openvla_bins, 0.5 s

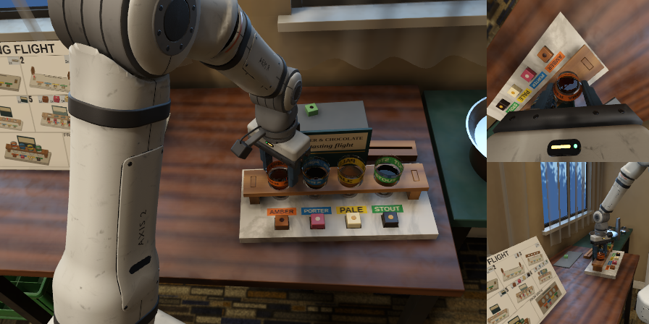R 73 20 875, 10 63 77, -74 -47 48, 53. Base. Camera 789, -10 -63 -77

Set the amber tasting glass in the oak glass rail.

128 129 128 128 128 128 159 128 128 128
